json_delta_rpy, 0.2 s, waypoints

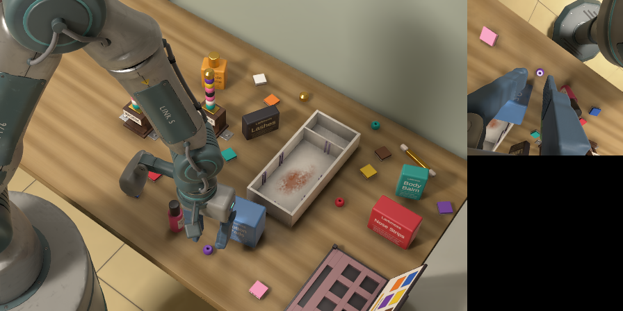R 323 -183 63, 0 1 -100, -35 94 0, 32. Base. Camera -119 -652 1176, 44 39 -81, 66 -75 0

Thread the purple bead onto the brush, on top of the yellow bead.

{"arm": {"position": {"x": -0.3, "y": 0.7, "z": -20.3}, "rotation": {"roll": -0.4, "pitch": -0.1, "yaw": 0.0}}, "base": {"forward": 0.1, "left": 0.2, "turn_left": 0.0}}
